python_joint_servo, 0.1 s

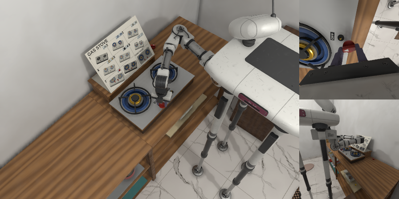R joints 10 97 -84 134 99 -89 6, 425 289 941, 0 0 -100, -88 -47 0, 37. Torso joints 636. Base. Camera -152 835 2263, 42 -33 -85, -69 -72 -6
arm.servo_j([0.178, 1.700, -1.474, 2.336, 1.734, -1.552, 0.107])
arm.gripper.move(0.037)
torso.move(0.636)
base.move(0.000, 0.000, 0.000)

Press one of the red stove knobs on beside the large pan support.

arm.servo_j([0.230, 1.704, -1.493, 2.317, 1.725, -1.538, 0.286])
arm.gripper.move(0.000)
torso.move(0.637)
